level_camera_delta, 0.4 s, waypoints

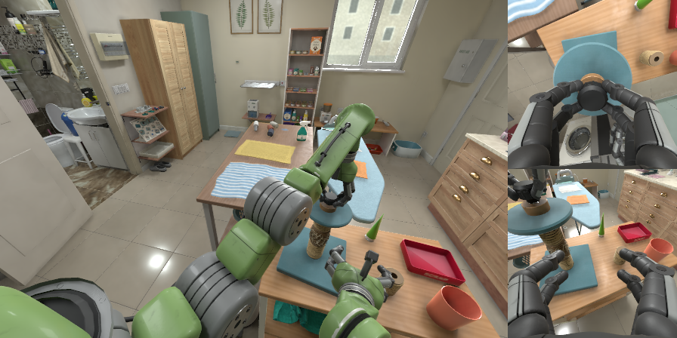R 267 478 267, 50 50 71, 82 0 -57, 80, tips 18 -48 146, 18 48 146, -18 48 146, -18 -48 146. L 248 416 456, 0 100 0, 82 0 -57, 26, tips 20 21 146, 18 -21 146, -18 -21 147, -18 22 146. Camera 751, 0 56 83, 100 0 0

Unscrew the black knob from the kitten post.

R500500500500500500501t500500500i500500500m500500500r500500500 L500500500500552499518t499509500i500490500m500488500r500508500
